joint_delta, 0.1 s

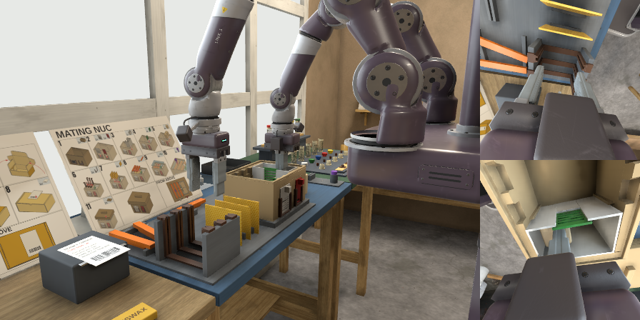R joints -15 29 33 93 0 24 -79, 427 -88 101, 0 0 -100, 100 8 0, 0. L joints 15 23 24 107 1 26 -101, 402 278 150, 1 -1 -100, -100 -8 0, 56. Torso joints 757. Base. Camera -120 855 379, 58 -78 -21, -80 -60 -1

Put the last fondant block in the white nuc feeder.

R500487495506500512500500 L500499500501500500500500 B500500500
